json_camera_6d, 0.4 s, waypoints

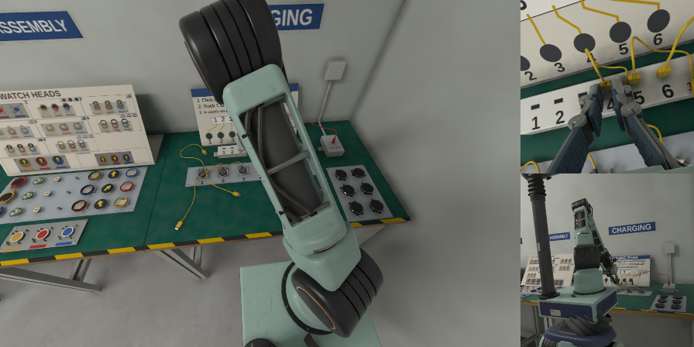R -51 -125 849, -9 -6 99, 99 -8 8, 14. Base. Camera 651, 0 -61 -79
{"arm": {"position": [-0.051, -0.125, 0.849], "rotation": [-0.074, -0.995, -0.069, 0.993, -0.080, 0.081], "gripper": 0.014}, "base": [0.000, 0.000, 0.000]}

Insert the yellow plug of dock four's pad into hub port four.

{"arm": {"position": [-0.050, -0.114, 0.858], "rotation": [-0.079, -0.996, -0.052, 0.994, -0.082, 0.078], "gripper": 0.000}, "base": [0.000, 0.000, 0.000]}
